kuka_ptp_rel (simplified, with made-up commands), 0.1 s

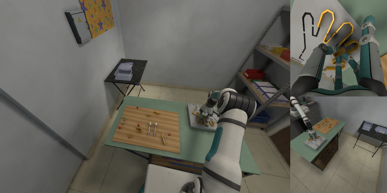R joints 17 57 73 -4 50 -94, 681 -208 911, -2 -5 -100, 19 98 -5, 13, tips 0 -16 146, 95 -31 143, 8 12 145, -8 11 145, -89 -29 145. Torso joints 763. Base. Head 11 44. Camera 24 202 1714, 70 14 -70, 20 -98 0

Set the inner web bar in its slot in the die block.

PTP_REL {A1 0.00, A2 0.29, A3 -0.10, A4 -0.01, A5 -0.19, A6 0.01}
GRIP(0.0)
